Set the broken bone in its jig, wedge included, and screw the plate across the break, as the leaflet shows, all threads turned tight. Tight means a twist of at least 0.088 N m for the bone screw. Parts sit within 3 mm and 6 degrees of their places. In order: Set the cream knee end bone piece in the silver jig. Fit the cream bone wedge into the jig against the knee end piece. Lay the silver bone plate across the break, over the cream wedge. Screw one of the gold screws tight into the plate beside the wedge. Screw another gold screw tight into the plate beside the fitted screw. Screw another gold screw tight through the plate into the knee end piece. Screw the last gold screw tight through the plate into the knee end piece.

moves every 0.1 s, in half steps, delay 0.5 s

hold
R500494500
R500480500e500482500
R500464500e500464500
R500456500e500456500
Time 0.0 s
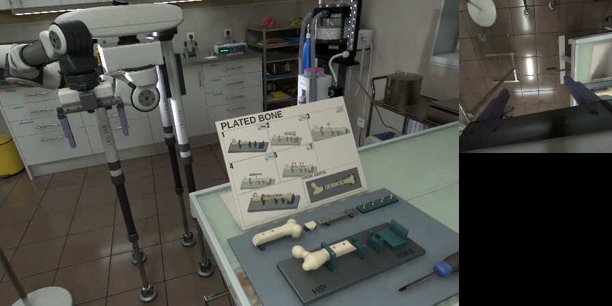C526 R415572417501600500591499543110e348535473

R500460500e500458500
R500468500e498464500
R500484500
hold
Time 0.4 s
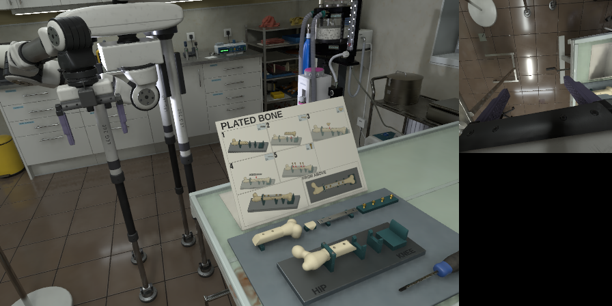C526 R415569417501600500590499543110e348534473

hold
hold
hold
hold
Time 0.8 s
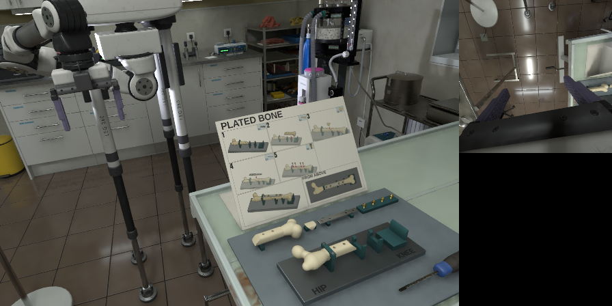C526 R415561417501600500591499543110e348525473

Re499512492
Re497526484
hold
hold
hold
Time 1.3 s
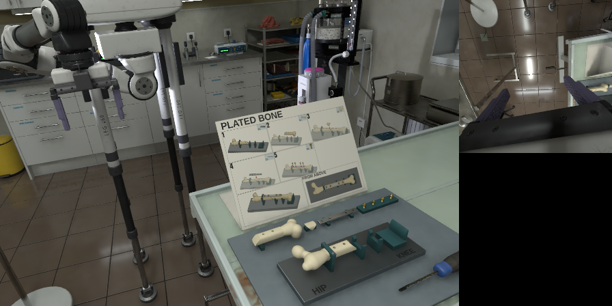C526 R415561417501600500590499543110e348525473

hold
R500500500 B502504500
B504509500
B507516500
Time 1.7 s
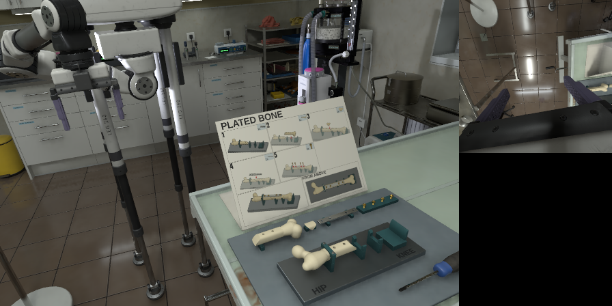C526 R415561417501600500590499543110e347528471

B510521500
B513527500
B515531500
B517535500
B518538500
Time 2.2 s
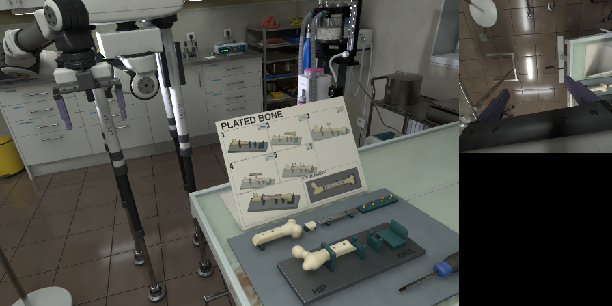C526 R417561417501600500591499542110e349528471

B519541500
B519542500
B520542500
B519541500
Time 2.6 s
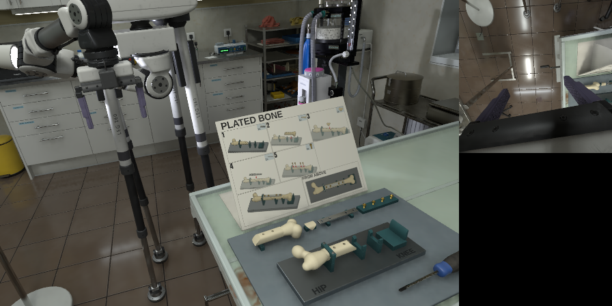C526 R431561417501600500591499543110e361528471

B519539500
B517536500
B516533500
B514529500
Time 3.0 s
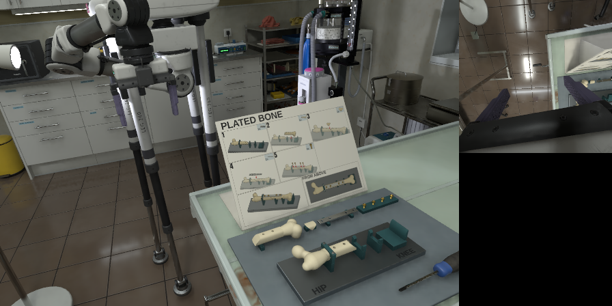C526 R451561418501600500591499543110e380528471

B512525500
B509519500
B506513500
B503507500
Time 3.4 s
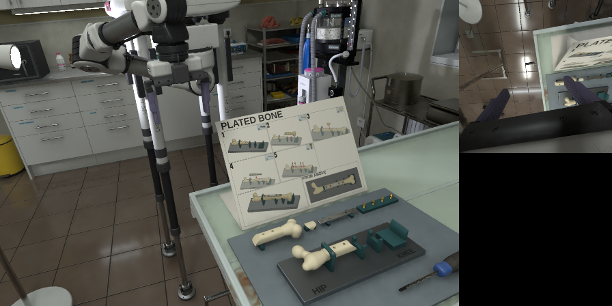C526 R469561417501600500591499543110e399528471

hold
hold
hold
hold
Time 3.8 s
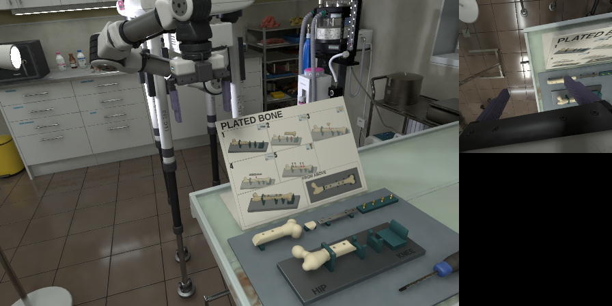C526 R480561417501600500591499543110e411528471

hold
R509494494500518500460
R520488486500540500460
R533494478500560500460
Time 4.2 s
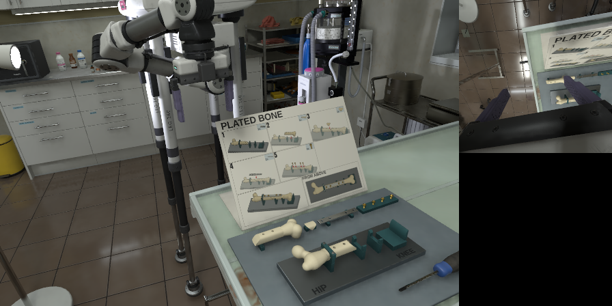C526 R481561418501600500591499543110e413528471

R544508472500574500500e533490468
R553534466498580500460e535502459
R558558463498582500460
R561572465500582500469e540522450
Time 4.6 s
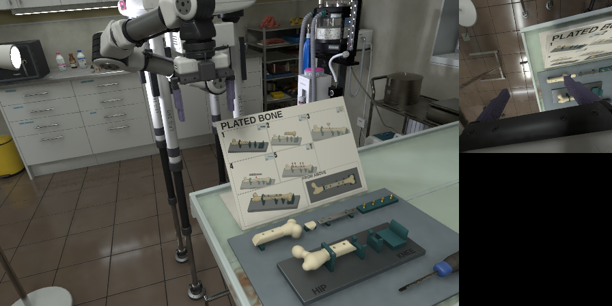C526 R483559416501600500596499529110e415525470

R563580465500582500500e539536446
R561586465498582500500e542528452
R557588466498580500500e542518460
R551590467498574498500
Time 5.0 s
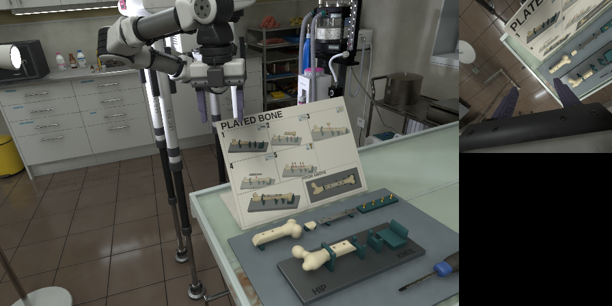C526 R492564410500600500598500480070e421524465

R545592468498564498500
R535590469498540498500
R526584475498516500500
R515564481
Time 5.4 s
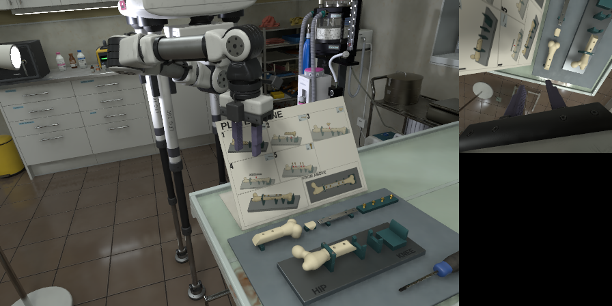C526 R505582402499600501569501428040e430529454

R508542488
R503520495500500498500
hold
hold
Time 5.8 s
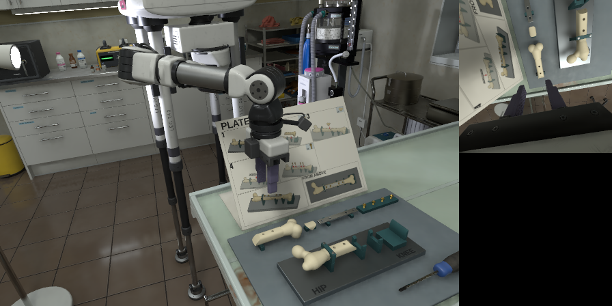C526 R514603395499600500536500407040e440537445

hold
R498508498
R493520497
R491542495
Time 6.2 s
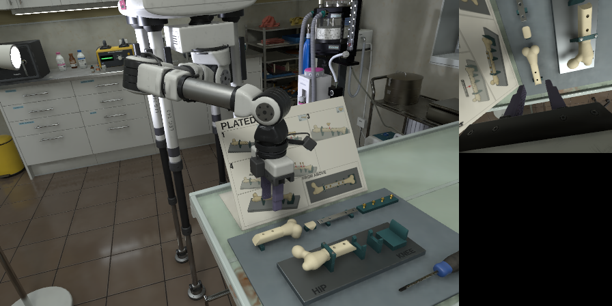C526 R516609394500600500536500407040e441540443

R491560494
R491572494
R493576495
R498566498
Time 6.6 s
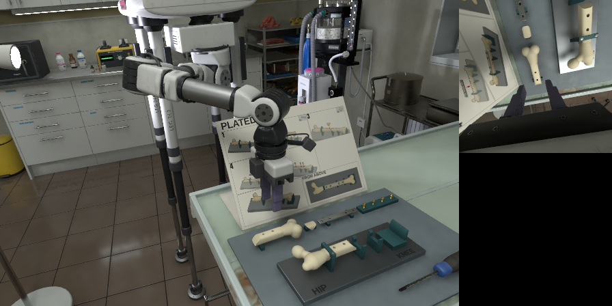C526 R515610394500600500536500407040e441540443

R500550500
R500532500
R500520500
R498510500
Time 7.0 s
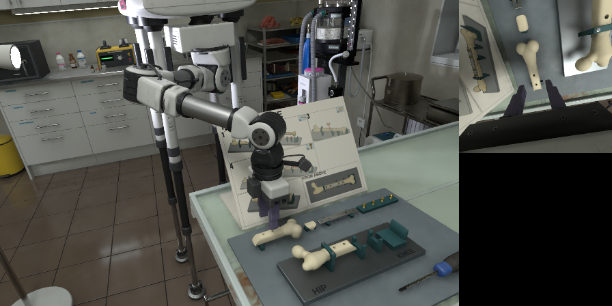C526 R513626392500600500536500407040e440548442

hold
hold
R500500500500502500460
hold
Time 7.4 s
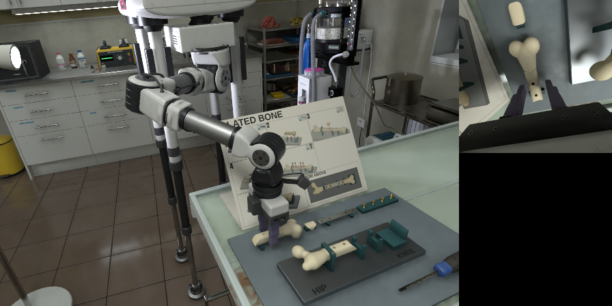C526 R513633392500600500536500407040e441552441

hold
hold
hold
hold
hold
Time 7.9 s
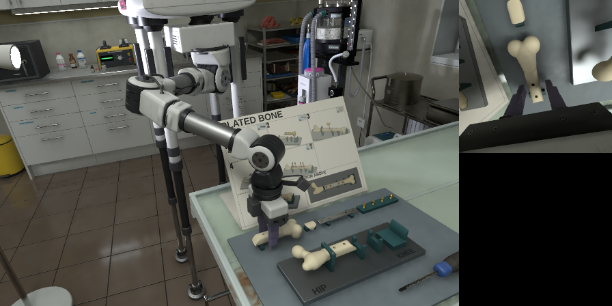C526 R513634392500600500536500407040e440552441

hold
hold
hold
R500488500
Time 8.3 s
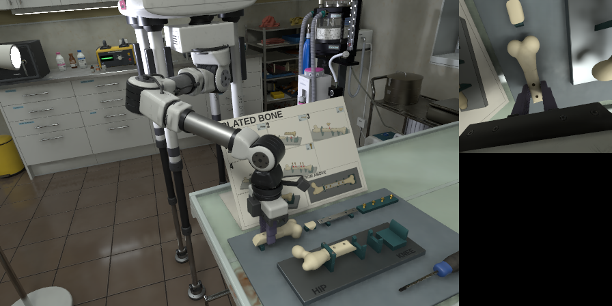C526 R513634392500600500535500406021e441552441

R500476500
R504458499
R510446498
R519444495
R531450490
R547462488
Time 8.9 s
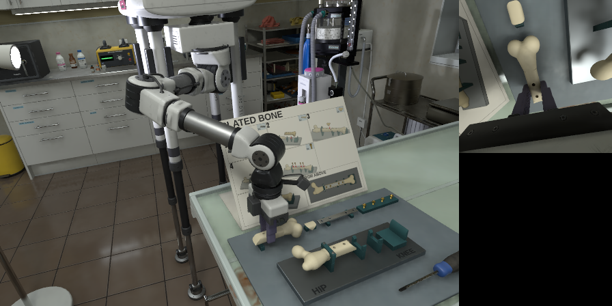C526 R513632392500600500535500406021e440551441

R556472486
R570484484
R582492479
R593498475
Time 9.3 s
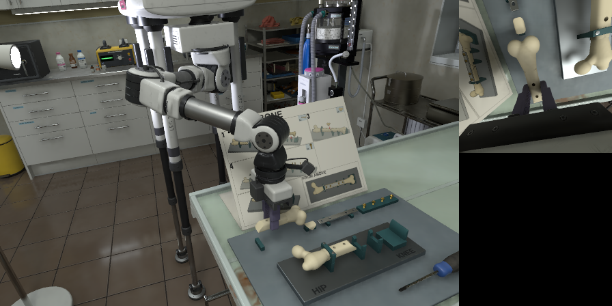C526 R516622392500600500535500406021e442547441

R601498474
R605500473
R603502474498498498500
R597506475
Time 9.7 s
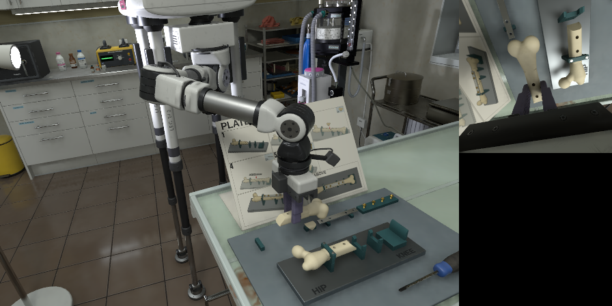C526 R529617388500600501535501406021e452545437

R585512477
R558518484
R529520491
R509512496
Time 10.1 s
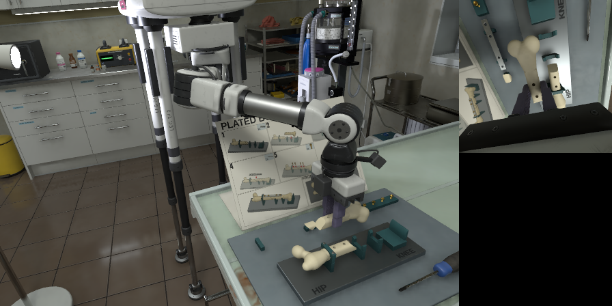C526 R550617382500600501535501407021e474548433

R502504500
hold
hold
hold
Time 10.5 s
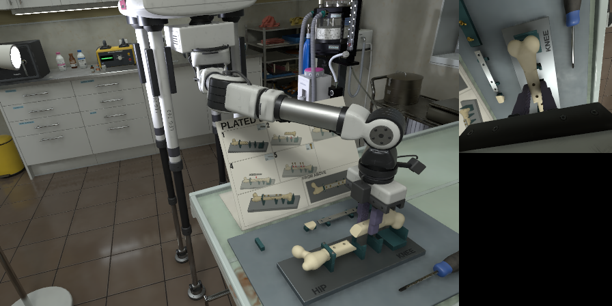C526 R566620379500600500536500407021e494553433

hold
R500504500
R500508500
R498512500500502500500
R498512500
R500512500
R500512500
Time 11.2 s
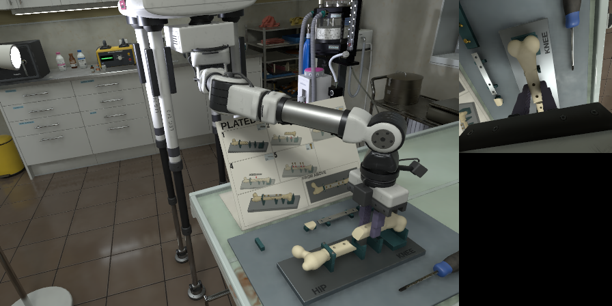C526 R566621378500600500536500407021e495554433

R500512500
R500510500
R500510500
R498512498
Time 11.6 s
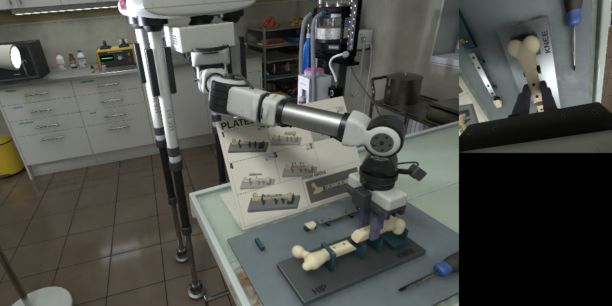C526 R566623378500600500535500406021e495555433

R498510498
R500508498
R500508500
R500500500
